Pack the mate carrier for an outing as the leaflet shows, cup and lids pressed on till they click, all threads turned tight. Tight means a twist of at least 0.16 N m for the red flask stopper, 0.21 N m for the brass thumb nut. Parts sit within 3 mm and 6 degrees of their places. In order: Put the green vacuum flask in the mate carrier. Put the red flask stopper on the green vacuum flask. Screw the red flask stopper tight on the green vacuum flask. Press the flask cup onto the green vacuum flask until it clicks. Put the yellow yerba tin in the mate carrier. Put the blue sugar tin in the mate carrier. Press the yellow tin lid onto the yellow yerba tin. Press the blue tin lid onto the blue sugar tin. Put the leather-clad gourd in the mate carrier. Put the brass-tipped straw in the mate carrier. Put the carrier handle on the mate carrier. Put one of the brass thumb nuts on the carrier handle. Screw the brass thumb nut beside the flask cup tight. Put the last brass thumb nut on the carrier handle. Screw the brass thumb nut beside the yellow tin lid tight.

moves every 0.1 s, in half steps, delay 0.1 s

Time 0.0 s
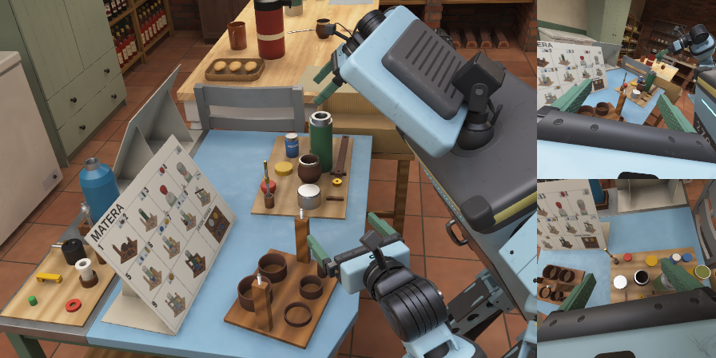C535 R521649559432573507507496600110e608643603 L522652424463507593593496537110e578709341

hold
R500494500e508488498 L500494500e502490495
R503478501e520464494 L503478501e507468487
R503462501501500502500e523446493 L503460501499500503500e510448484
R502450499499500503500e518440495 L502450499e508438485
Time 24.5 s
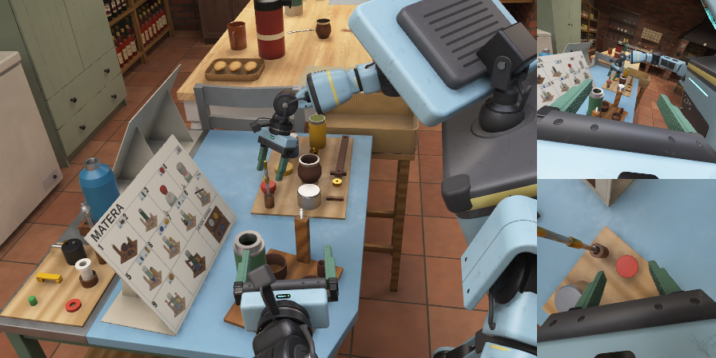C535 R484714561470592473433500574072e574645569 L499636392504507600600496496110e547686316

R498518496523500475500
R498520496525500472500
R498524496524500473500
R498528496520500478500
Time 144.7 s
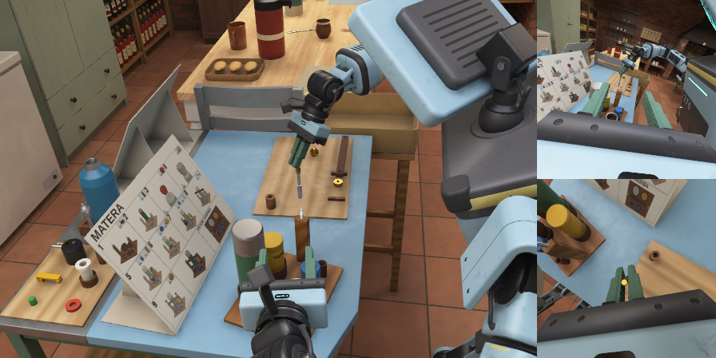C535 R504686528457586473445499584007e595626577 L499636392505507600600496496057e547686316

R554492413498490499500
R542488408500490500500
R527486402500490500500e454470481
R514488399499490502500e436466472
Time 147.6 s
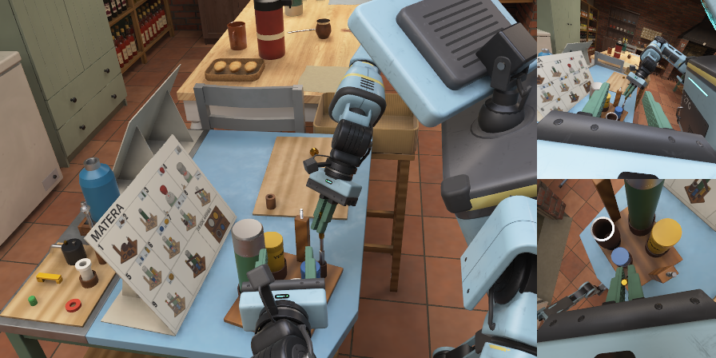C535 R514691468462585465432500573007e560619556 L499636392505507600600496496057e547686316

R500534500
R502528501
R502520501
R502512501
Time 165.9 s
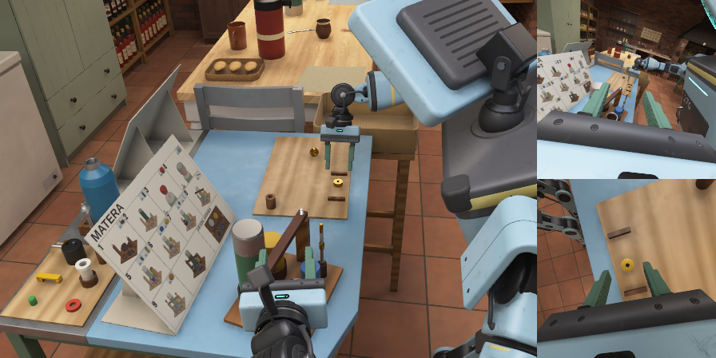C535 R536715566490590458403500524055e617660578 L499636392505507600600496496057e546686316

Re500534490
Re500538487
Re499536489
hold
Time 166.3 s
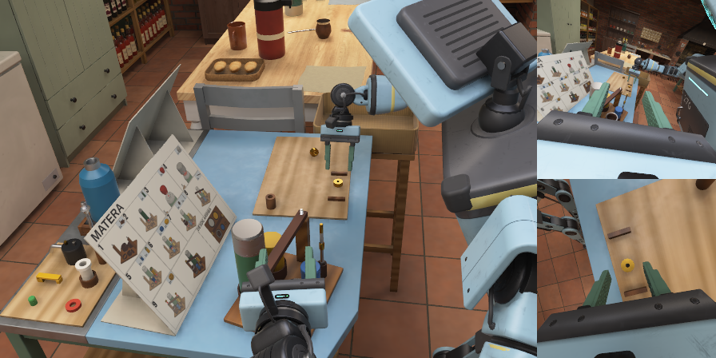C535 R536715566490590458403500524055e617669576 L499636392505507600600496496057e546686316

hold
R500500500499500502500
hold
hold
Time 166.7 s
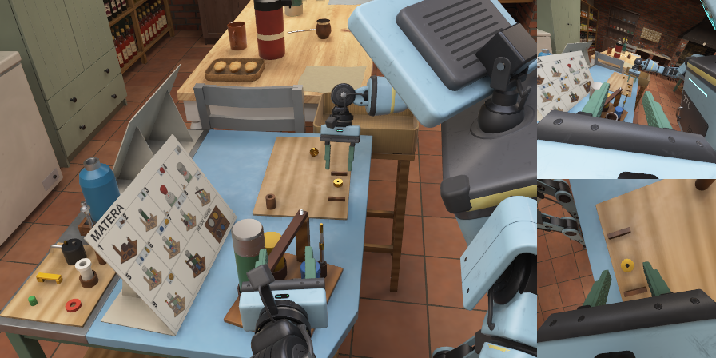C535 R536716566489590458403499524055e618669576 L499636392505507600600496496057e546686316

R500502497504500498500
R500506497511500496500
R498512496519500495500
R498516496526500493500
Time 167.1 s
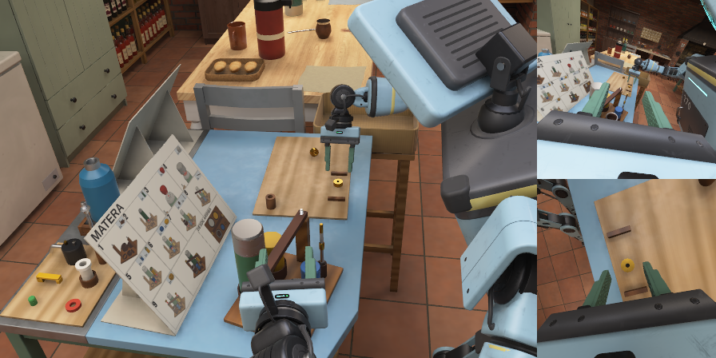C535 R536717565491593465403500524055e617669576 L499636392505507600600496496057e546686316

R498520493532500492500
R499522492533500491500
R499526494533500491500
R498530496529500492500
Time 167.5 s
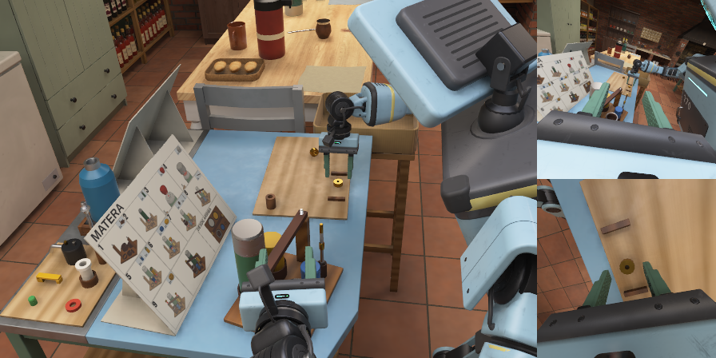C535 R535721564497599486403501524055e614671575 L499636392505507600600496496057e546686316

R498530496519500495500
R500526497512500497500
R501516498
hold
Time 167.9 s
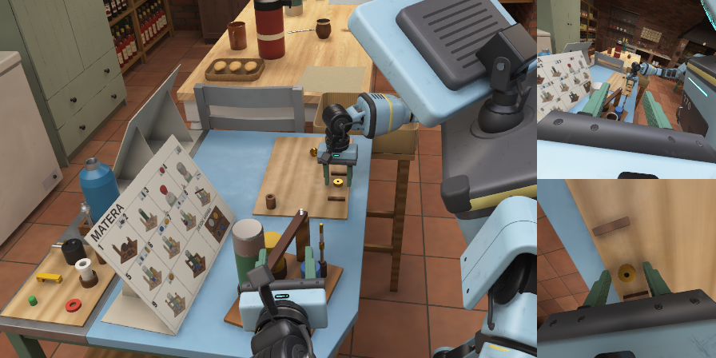C535 R535727563500600500403500524055e611674574 L499636392505507600600496496057e546686316

hold
hold
R500500500500500500461
hold
hold
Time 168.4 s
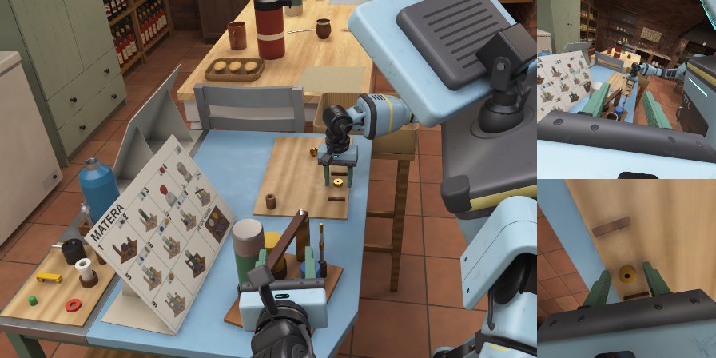C535 R535728563500600500403500524051e611674574 L499636392505507600600496496057e546686316

hold
hold
hold
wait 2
R500488500
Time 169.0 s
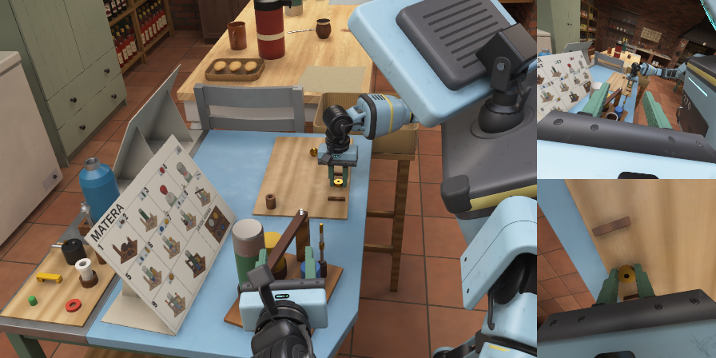C535 R535728563500600500403500524027e611674574 L499636392505507600600496496057e546686316

R500472500500498500500
R497446498500492500500
R493424489500486500500
R487410477500480500500
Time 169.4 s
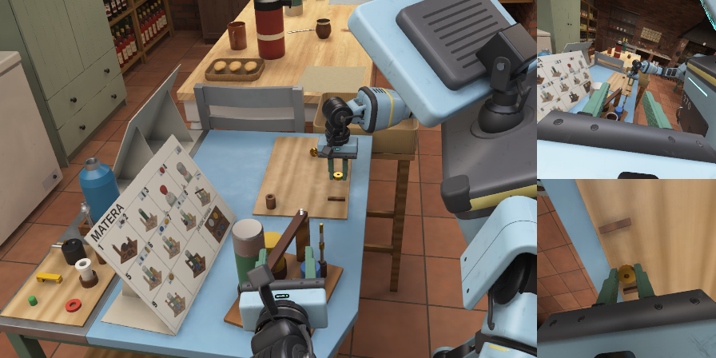C535 R535719563500600500402500520027e611672574 L499636392505507600600496496057e546686316

R483406466498474499500e465472505
R481406459498472499500e460458509
R481406457500470500500e457452509
R482406458500468500500e454448507
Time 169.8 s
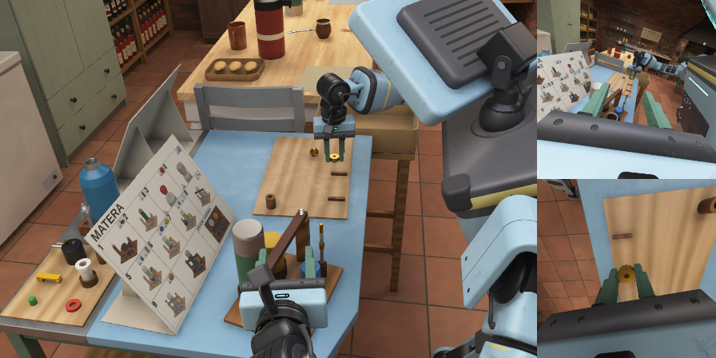C535 R531696554500600500400500497027e601663576 L499636392505507600600496496057e546686316

R481404457500466500500e448444502
R479406455498466499500e450446498
R478408454498464499500e448440494
R477412448500462500500e445436489
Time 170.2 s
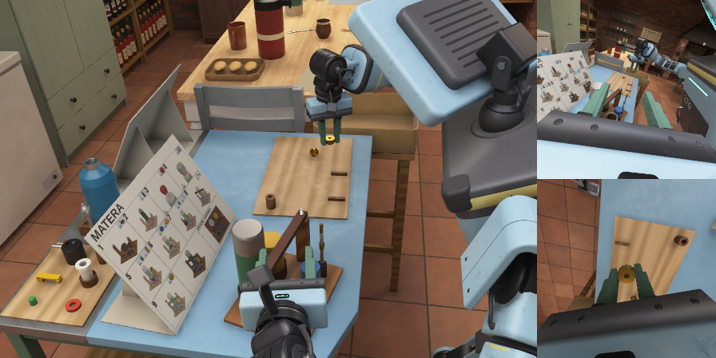C535 R527675544501600500404501471027e590650576 L499635392505507600600496496057e546686316

R475418442499462502500e444434484
R471424434499462502500e442432477
R468432428500462500500e444424471
R464444420500460500500e446422465
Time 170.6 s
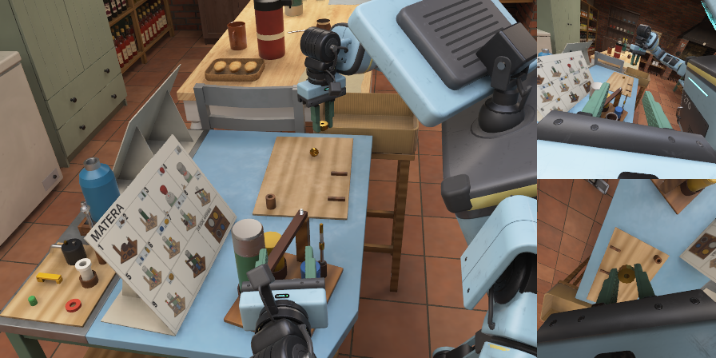C535 R521658529501600500417501444027e577634571 L499635392505507600600496496057e546686317

R463452414499460502500e444430458
R461464410499458502500e445432451
R461474408499458502500e450430444 Le500498500
R461482405499460502500e453430437
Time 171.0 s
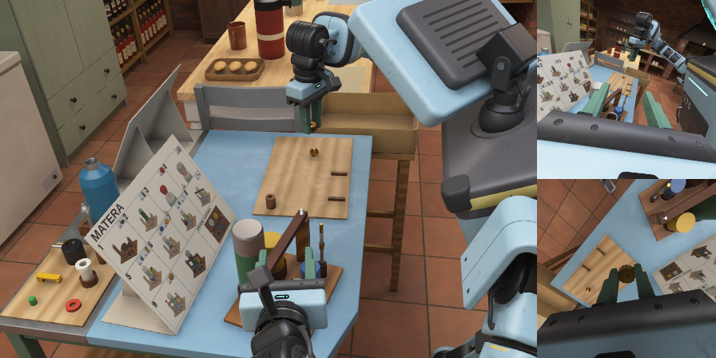C535 R513649509500600500439500421027e565618560 L499635392505507600600496496057e546686317

R459496404500460500500e447460435
R458494402499460502500e441480430
R459498404499460502500
R461504405500460500500
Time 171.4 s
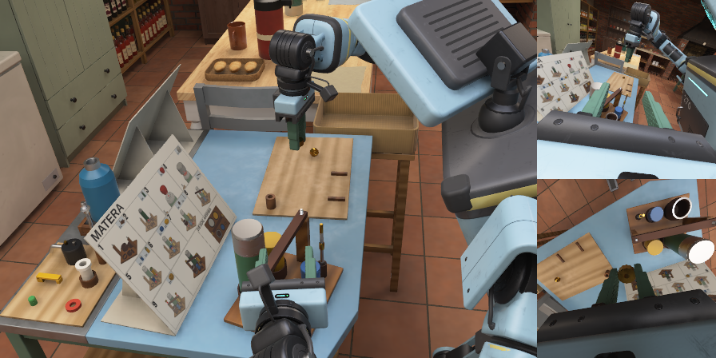C535 R504649488500600500466500406027e553612544 L499636392505507600600496496057e546686316

R459502404499460502500
R459502404499462502500
R459504404499464502500
R461512405500464500500
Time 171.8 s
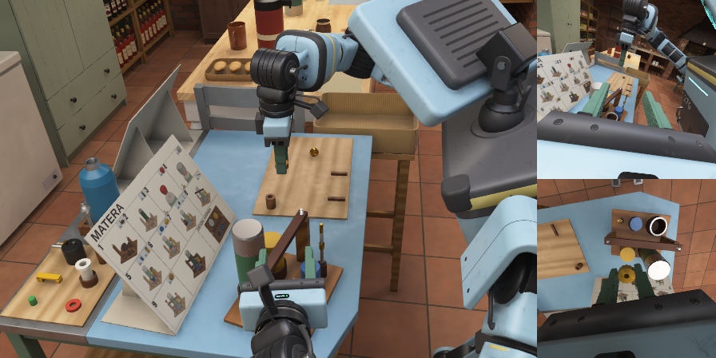C535 R496649469500600500492500400027e544613529 L499636392505507600600496496057e546686316

R461522408500464500500
R463538412499466502500
R467554420499470502500
R473572435499472502500e484530436
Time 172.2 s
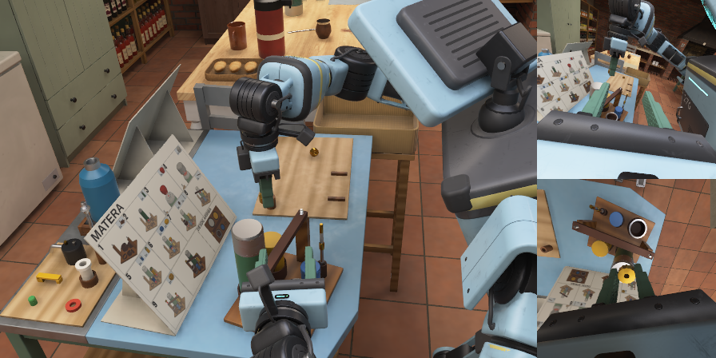C535 R487657446500600500521499402027e536618504 L499636392505507600600496496057e546686316

R479584450499472502500e488536454
R487586469499476502500e487546474
R492582484499480502500
R496560492499486502500
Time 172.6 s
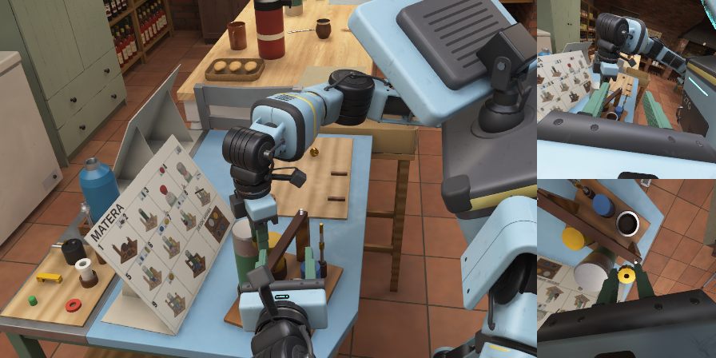C535 R484674439500600499538499407027e534625497 L499636392505507600600496496057e546686316

R500536497500492500500
R501516498
hold
hold
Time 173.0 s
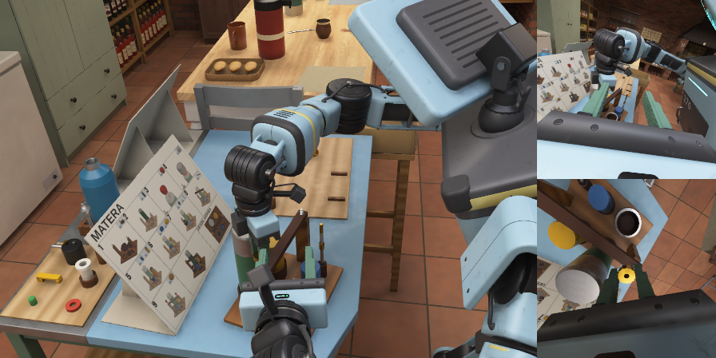C535 R483681438500600499543499410027e533630497 L499636392505507600600496496057e546686316

hold
R496502492
R494506482
R493514479
R495520483
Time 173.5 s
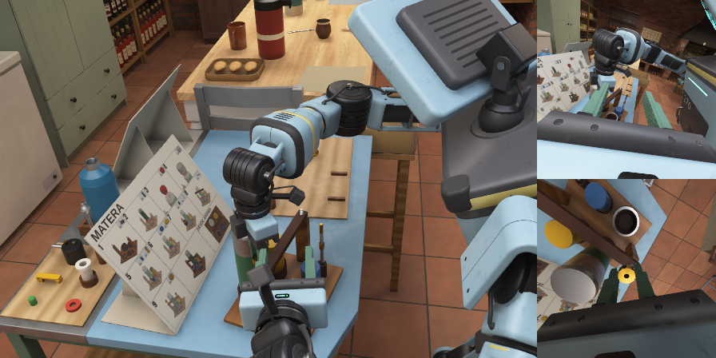C535 R483681436500600499543499410027e533630495 L499636392505507600600496496057e546686316

R497522490
R498518496
R500512500
R502506501
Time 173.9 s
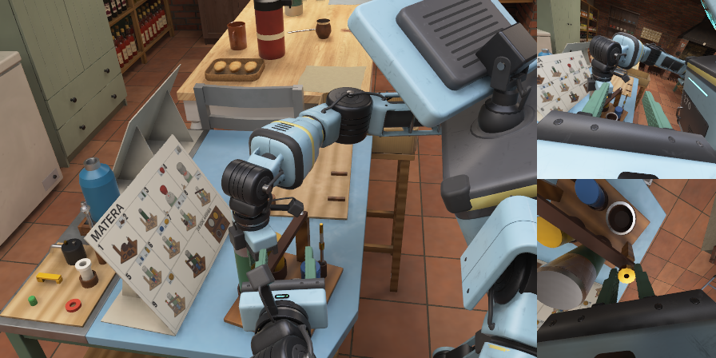C535 R482686434500600499542499409027e533633492 L499636392505507600600496496057e546686316

R502504501
R500502500
R498502499
R498502499
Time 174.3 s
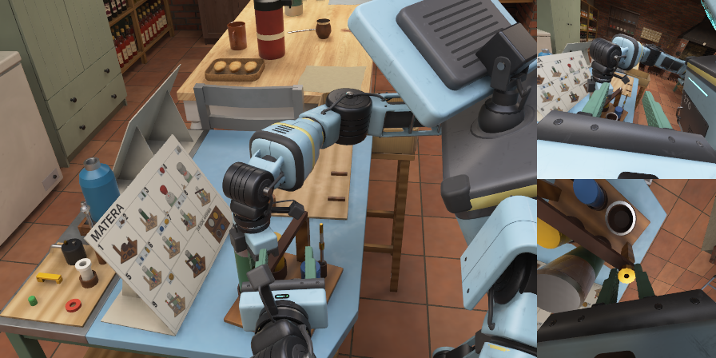C535 R482687434500600499542499409027e533633492 L499636392505507600600496496057e546686316

R498502499
R500502500
R502504501
hold
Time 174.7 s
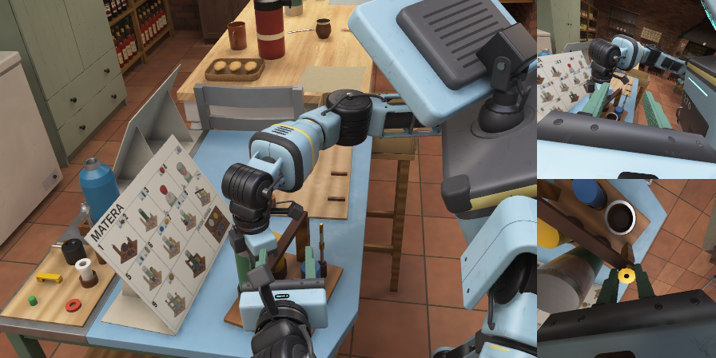C535 R482687434500600499542499409027e533634492 L499636392505507600600496496057e546686316

hold
R500502500
hold
hold
R500504500
R500506500
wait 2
R500506500500542500500
R500506500500584500500
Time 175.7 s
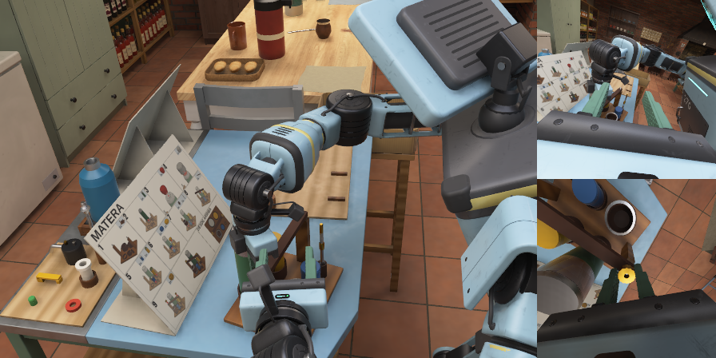C535 R482688434500600499539499408027e533634492 L499636392505507600600496496057e546686316

R500504500500598500500
R499504502500602500500
R499504502500602500500
R499504502501602498500
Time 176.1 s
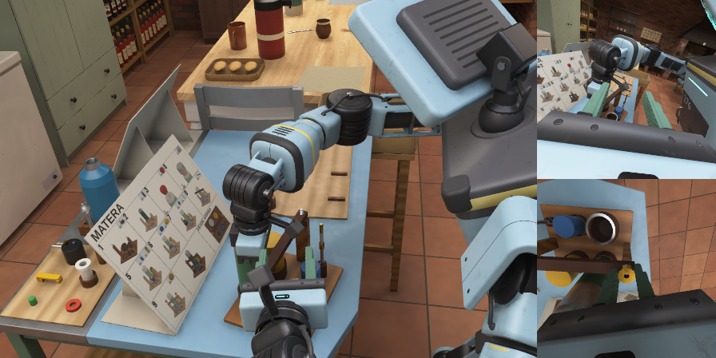C535 R482688433500600499475499403027e533633492 L499636392505507600600496496057e546686316

R499504502501600498500
R499504502502600501500
R499504502502602501500
R499504502500602500500
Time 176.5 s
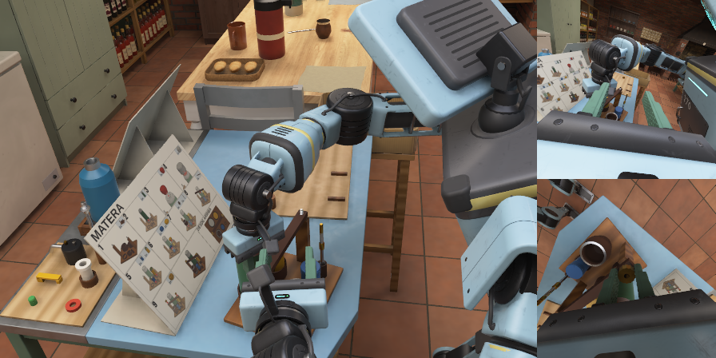C535 R482688433500600499415499447027e533633491 L499636392505507600600496496057e546686316

R499504502500602500500e501490498
R499504502501600498500
R500504503501600498500
R500504503500602500500
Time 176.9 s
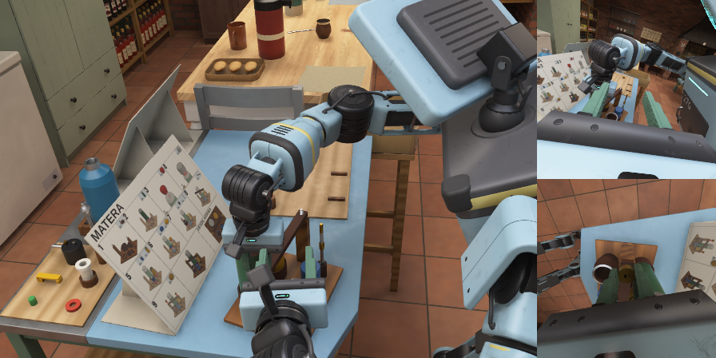C535 R482688433500600499402500521027e533631491 L499635392505507600600496496057e546686316

R500504503500602500500
R500504503501600498500
R500502503501600498500
R500502503500602500500
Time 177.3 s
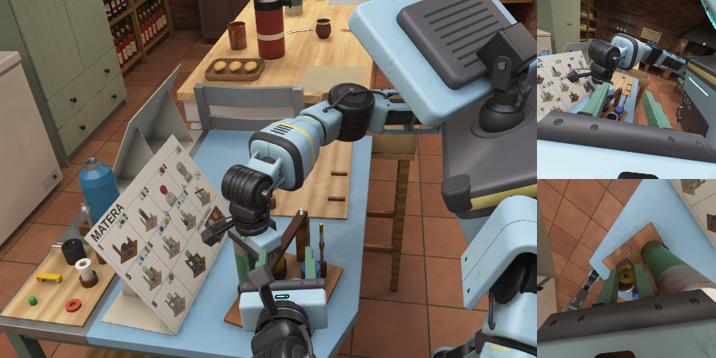C535 R481688433500600499452501588027e533630491 L499636392505507600600496496057e546686316

R500502503500602500500
R500502503501600498500
R500502503501600498500
R500502503500600500500
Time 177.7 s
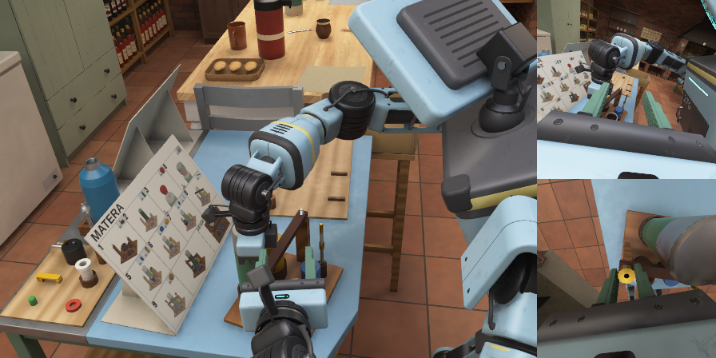C535 R481688433500600499527501596027e533628490 L499636392505507600600496496057e546686316

R500502503500600500500
R500502503501598498500
R502502501501598498500
R502502501500600500500e498498499
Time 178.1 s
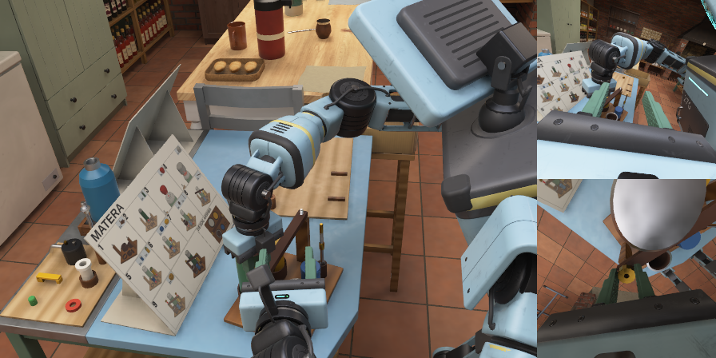C535 R482688434500600499580501560027e534627490 L499636392505507600600496496057e546686316

R502502501500600500500
R502502501501594498500
R502502501501558498500
R499502502500520500500
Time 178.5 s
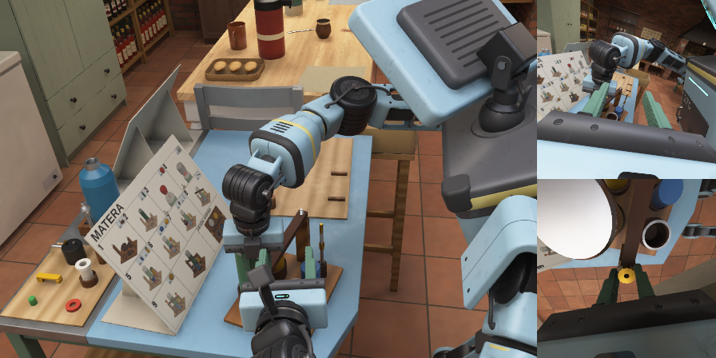C535 R482688434500600499599500489027e534626490 L499636392505507600600496496057e546686316

hold
hold
R499502502500500500510
hold
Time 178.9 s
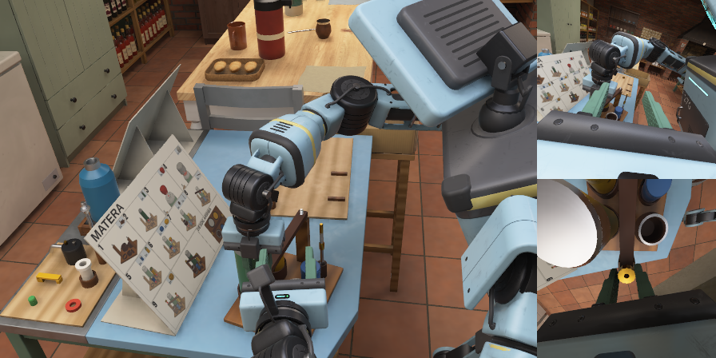C535 R482688434500600499598500480027e534626490 L499636392505507600600496496057e546686316

hold
hold
R501500498500496500500
R501498498500482500500
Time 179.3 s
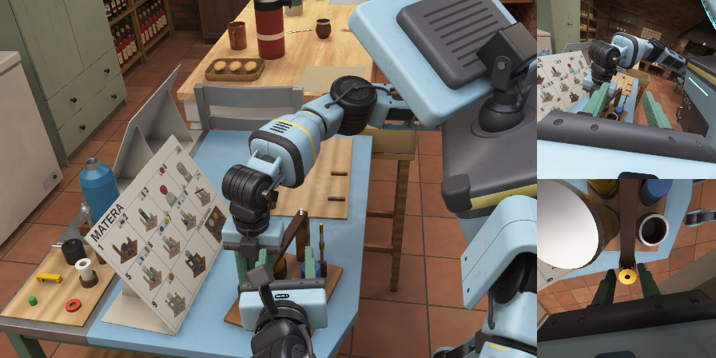C535 R482688434500600499598500481037e534626490 L499636392505507600600496496057e546686316

R501498498500464500500
R500498500500436500500
R500500500500412500500
R498500499500400500500
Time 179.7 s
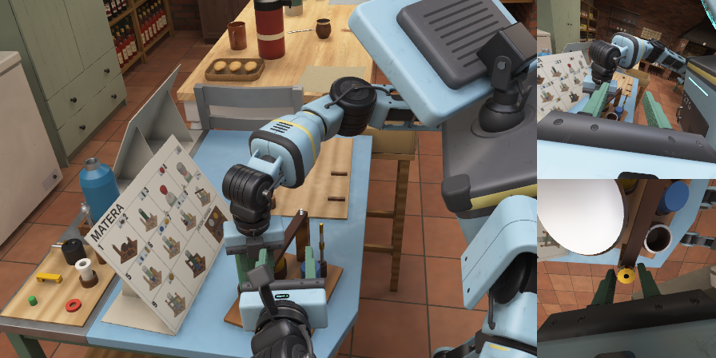C535 R482688434500600499596501527037e534627491 L499636392505507600600496496057e546686316

R498500499500398500500
R501500498500398500500
R502500501500398500500
R500500500500400500500
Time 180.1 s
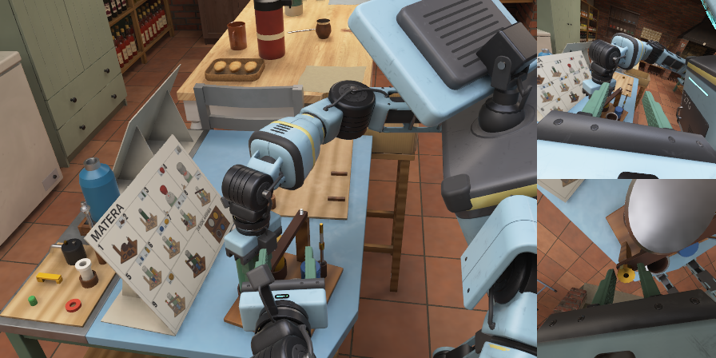C535 R482688434500600499557501582037e533629491 L499636392505507600600496496057e546686316

R500500500500400500500
R500500500500398500500
R500500500500398500500
R500500500500398500500
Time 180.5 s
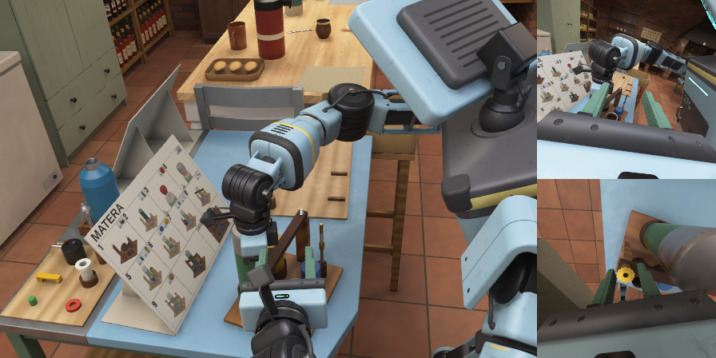C535 R482688434500600499484501599037e533630491 L499636392505507600600496496057e546686316

R500500500500398500500
R500500500500398500500
R500500500500400500500
R500502500500400500500
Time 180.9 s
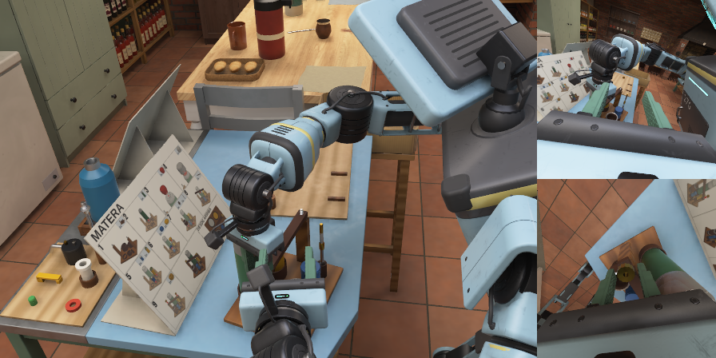C535 R482688434499600500419500559037e533632491 L499636392505507600600496496057e546686316

R500502500500398500500
R500500500500398500500
R500498500500398500500
R500500500501398498500
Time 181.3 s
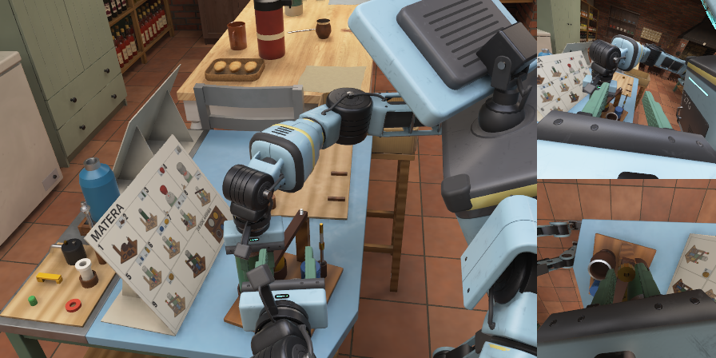C535 R482688434499600500401499485037e533633492 L499636392505507600600496496057e546686316

R500500500501398498500
R500500497498400499500
R500500500498400499500
R500500500500398500500
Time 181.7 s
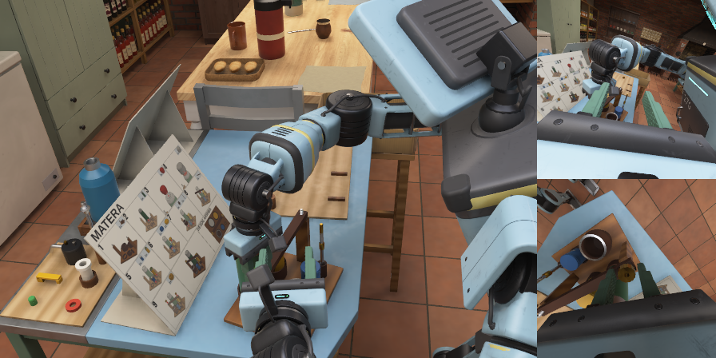C535 R482688434500600499448499415037e533634492 L499636392505507600600496496057e546686316

R500500500500398500500
R500502500500398500500
R500500500500406500500
R500500500500442500500
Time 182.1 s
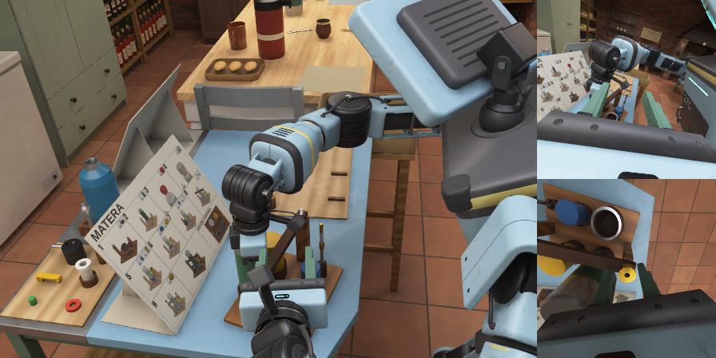C535 R482688434500600499513499401037e533635492 L499636392505507600600496496057e546686316

R500500500500480500500
hold
R500500500500500500479
hold
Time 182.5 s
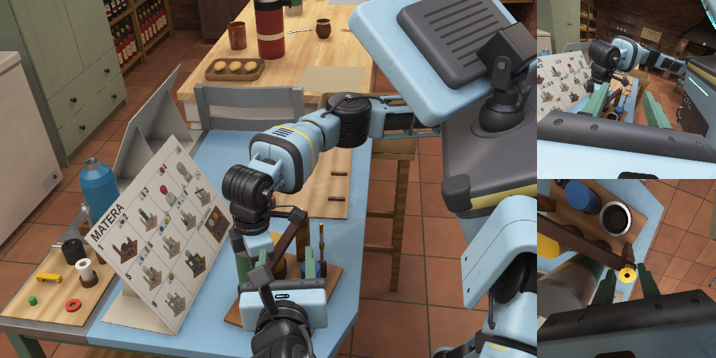C535 R482688434500600499530499405034e533635492 L499636392505507600600496496057e546686316

hold
hold
R500500500500508500500 L500500500
R500500500500546500500
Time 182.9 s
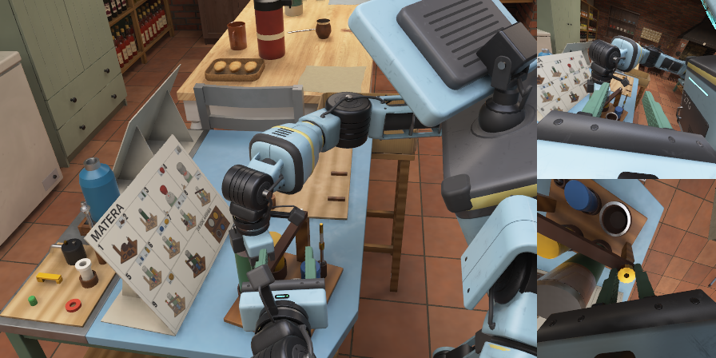C535 R482688433500600499529499404027e533635492 L499636392505507600600496496057e546686316

R500500500500584500500
R499500502502600501500
R499500502502604501500
R499500502500604500500
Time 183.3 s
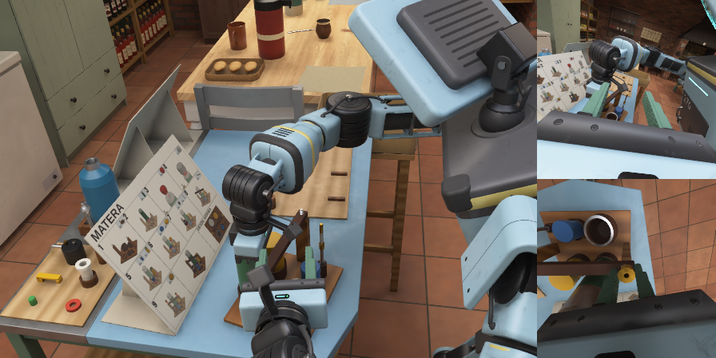C535 R482688433500600499458499409027e533635492 L499636392505507600600496496057e546686316

R499500502500604500500
R499500502502606501500
R500500503500606500500e498488499
R500498503500604500500
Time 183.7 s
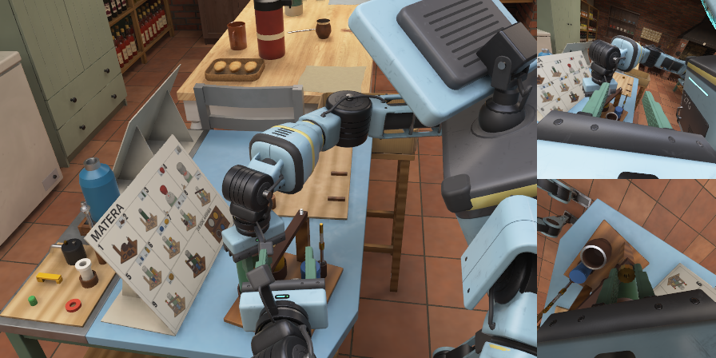C535 R482688433500600499409499458027e533634491 L499636392505507600600496496057e546686316

R500498503501604498500
R500498503501604498500
R500498503500604500500
R500498503501604498500
